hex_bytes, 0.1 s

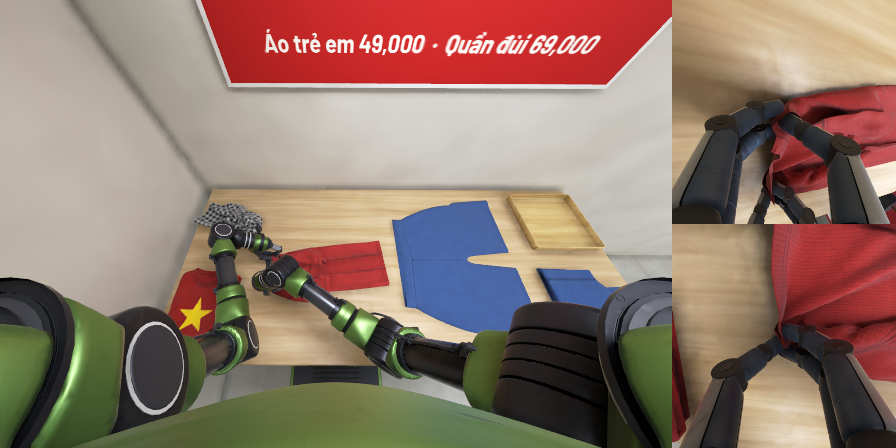R -236 841 256, -6 99 14, 99 4 14, 0, tips 0 -6 146, 12 5 147, -12 3 147. L -247 844 385, 30 95 4, 94 -31 14, 0, tips 0 3 140, 12 -9 145, -12 -6 144. Base. Head 0 57. Camera 1678, 0 84 54, 100 0 0

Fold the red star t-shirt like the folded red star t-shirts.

7FB8038057F47FC803FFF800800800800800800800800800800800800800800800FFF800800800800800800800800800800800800800800
